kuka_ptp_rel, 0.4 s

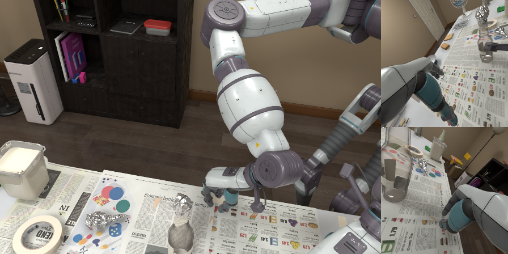R joints 117 19 -111 94 64 -101 147, 737 -53 48, 2 -3 -100, 37 -93 4, 3, tips 21 41 153, 24 75 155, 9 54 93. L joints 60 18 -7 112 17 -102 13, 764 248 174, 0 0 -100, -100 0 0, 119, tips 21 13 152, 30 -130 154, 6 -130 154. Torso joints 406. Camera 1120 289 766, -47 -60 -65, -81 58 5

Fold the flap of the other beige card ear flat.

R: PTP_REL {A1 -0.56, A2 -0.38, A3 0.59, A4 -1.17, A5 0.57, A6 -0.27, A7 0.88}
R: GRIP(6.4)
R: SET_thumb({thumb_x 0.2, thumb_y -3.5, thumb_z 0.1})
R: SET_index({index_x -0.2, index_y 3.2, index_z -0.4})
L: PTP_REL {A1 -0.02, A2 -0.01, A3 0.02, A4 -0.05, A5 0.00, A6 0.04, A7 0.01}
